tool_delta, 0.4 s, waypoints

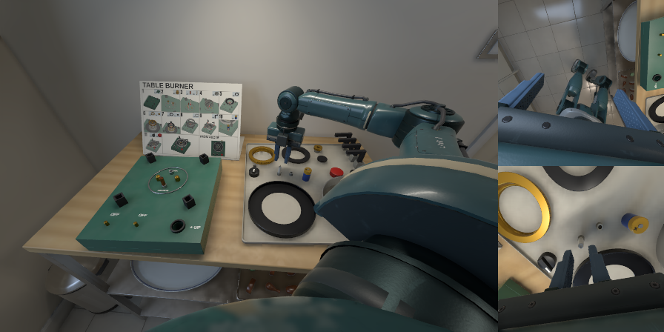R 116 402 523, -2 100 0, 91 1 -41, 25. L -373 125 -38, 0 100 0, 49 0 87, 110. Base. Head -41 40. Camera 1335, 0 64 77, 100 0 0

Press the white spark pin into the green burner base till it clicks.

R500500553499500500500 L500500500 B500500500
